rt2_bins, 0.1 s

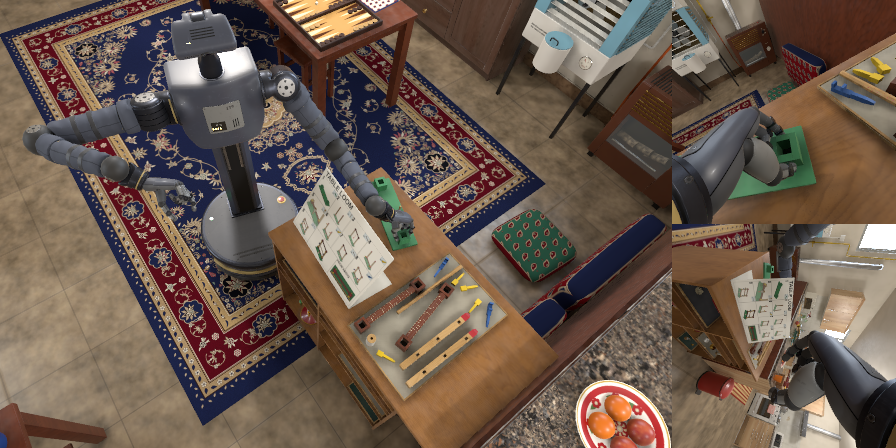R 438 -200 364, 79 21 -57, -26 97 0, 30, tips 15 16 124, 15 78 125, 6 43 74, -10 40 66, -21 39 60. L 586 534 40, 34 4 -94, 13 -99 0, 24, tips 12 -20 124, 16 -72 125, 6 -45 63, -10 -43 56, -22 -42 51. Base. Camera 1221 -34 1499, -46 20 -87, 34 94 4

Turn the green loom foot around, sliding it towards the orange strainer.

0 128 128 128 128 128 128 173 128 128 128 128 128 128 128 128 128 128 128 128 128 128 128 126 130 128 128 128 143 231 128 128 128 128 128 128 128 128 128 128 128 128 128 128 128 128 128 128
